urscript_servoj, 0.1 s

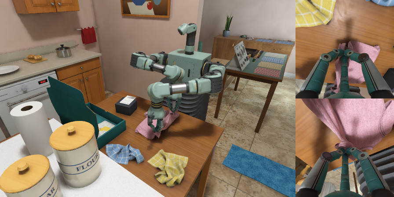R joints 105 -2 -95 95 -107 101 34, 402 104 115, 0 0 -100, -87 -50 0, 1, tips 0 -7 148, 8 6 149, -7 6 148. L joints 101 19 -103 72 -109 102 -26, 592 108 88, 0 0 -100, 71 -71 0, 1, tips 0 7 148, 7 -6 148, -7 -6 148. Torso joints 258. Base. Camera 1210 536 710, -68 -54 -50, -61 79 -1
servoj([1.8343, -0.0325, -1.6505, 1.6561, -1.8690, 1.7678, 0.5977]) # right
rq_move(253) # right
set_thumb([0.000, -0.007, 0.148]) # right
set_index([0.008, 0.006, 0.149]) # right
set_middle([-0.007, 0.006, 0.148]) # right
servoj([1.7683, 0.3245, -1.7973, 1.2505, -1.8956, 1.7792, -0.4457]) # left
rq_move(253) # left
set_thumb([0.000, 0.007, 0.148]) # left
set_index([0.007, -0.006, 0.148]) # left
set_middle([-0.007, -0.006, 0.148]) # left
set_torso([0.258])
set_base([0.000, 0.000, 0.0000])

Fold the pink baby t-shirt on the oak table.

servoj([1.8283, -0.0458, -1.6536, 1.6448, -1.8722, 1.7641, 0.6012]) # right
rq_move(167) # right
set_thumb([0.000, 0.027, 0.123]) # right
set_index([-0.032, -0.018, 0.110]) # right
set_middle([0.030, -0.017, 0.110]) # right
servoj([1.7572, 0.3391, -1.7988, 1.2556, -1.8999, 1.7692, -0.4370]) # left
rq_move(181) # left
set_thumb([0.000, -0.019, 0.128]) # left
set_index([-0.025, 0.014, 0.118]) # left
set_middle([0.024, 0.013, 0.118]) # left
